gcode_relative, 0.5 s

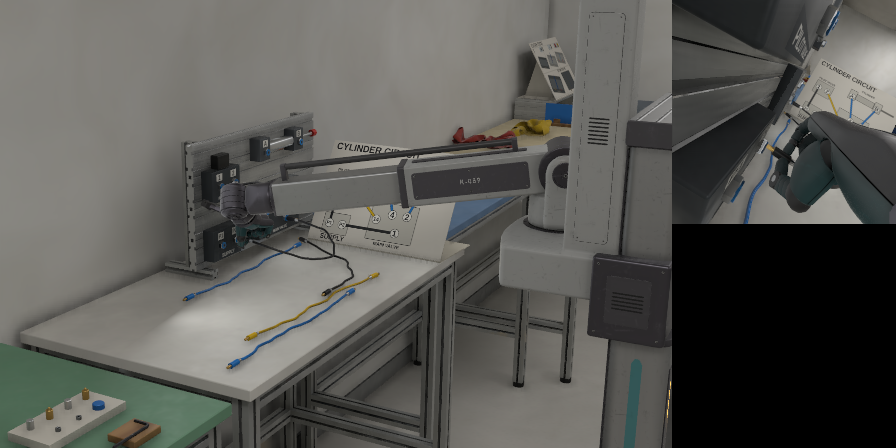R 827 64 75, 24 -25 -94, 0 -97 25, 0, tips 20 37 103, 19 57 103, 7 33 70, -8 29 63, -17 31 56. Base. Camera -484 2124 809, 44 -86 -27, -89 -46 0

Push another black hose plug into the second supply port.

G91 G1 X-4.8 Y-0.4 Z-0.3 A0.0 B0.0 C0.0 S0.4
M100 (thumb) -0.6 -1.9 0.9
M100 (index) 0.0 0.5 2.3
